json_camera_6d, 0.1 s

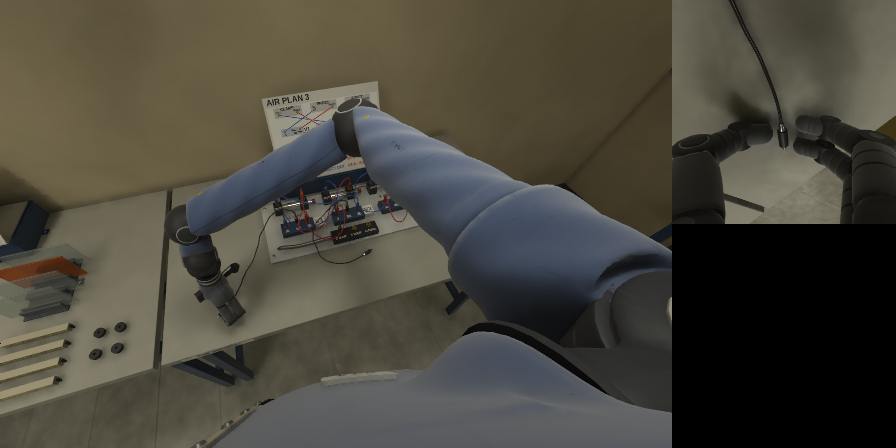R -340 265 844, -6 71 70, 78 47 -41, 24, tips 0 -24 158, 15 22 160, -15 22 160. Base. Head -16 53. Camera 829, 0 -59 -80
{"arm": {"position": [-0.340, 0.265, 0.844], "rotation": [0.620, -0.526, 0.582, 0.782, 0.473, -0.405], "gripper": 0.024, "thumb": [0.000, -0.024, 0.158], "index": [0.015, 0.022, 0.160], "middle": [-0.015, 0.022, 0.160]}, "base": [0.000, 0.000, 0.000], "head": [-0.287, 0.929]}

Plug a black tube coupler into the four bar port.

{"arm": {"position": [-0.340, 0.265, 0.844], "rotation": [0.621, -0.525, 0.582, 0.781, 0.476, -0.404], "gripper": 0.018, "thumb": [0.000, -0.019, 0.158], "index": [0.015, 0.018, 0.160], "middle": [-0.015, 0.017, 0.160]}, "base": [0.000, 0.000, 0.000], "head": [-0.286, 0.929]}
